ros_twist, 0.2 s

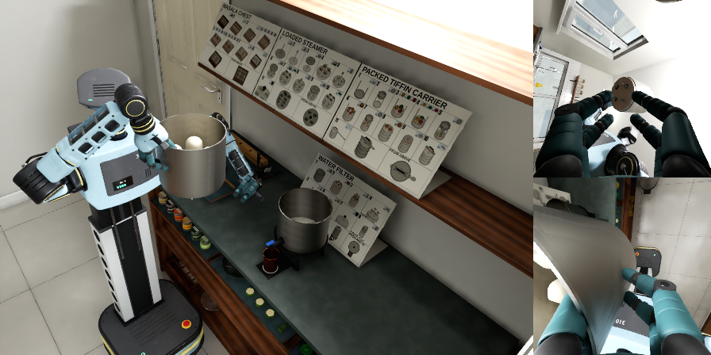R 364 -5 605, 0 28 -96, 1 -96 -28, 0, tips 18 -7 129, 19 7 131, -19 8 131, -19 -5 130. L 285 363 254, 52 -66 54, 13 69 71, 23, tips 18 20 131, 19 -20 131, -19 -20 131, -19 19 131. Base. Camera 1236 -461 1317, -56 55 -62, 68 73 5

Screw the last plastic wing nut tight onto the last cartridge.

right_twist: {linear: {x: 0.002, y: 0.000, z: 0.000}, angular: {x: 0.00, y: 0.00, z: 0.00}}
right_gripper: {position: 0.000}
right_thumb: {thumb_x: 0.000, thumb_y: 0.000, thumb_z: 0.000}
right_index: {index_x: 0.000, index_y: 0.000, index_z: 0.000}
right_middle: {middle_x: 0.000, middle_y: 0.000, middle_z: 0.000}
right_ring: {ring_x: 0.000, ring_y: 0.000, ring_z: 0.000}
left_twist: {linear: {x: -0.045, y: 0.122, z: -0.093}, angular: {x: 0.93, y: 0.53, z: 0.15}}
left_gripper: {position: 0.023}
left_thumb: {thumb_x: 0.000, thumb_y: 0.000, thumb_z: 0.000}
left_index: {index_x: 0.000, index_y: 0.000, index_z: 0.000}
left_middle: {middle_x: 0.000, middle_y: 0.000, middle_z: 0.000}
left_ring: {ring_x: 0.000, ring_y: 0.000, ring_z: 0.000}
cmd_vel: {linear: {x: 0.000, y: 0.000}, angular: {z: 0.00}}
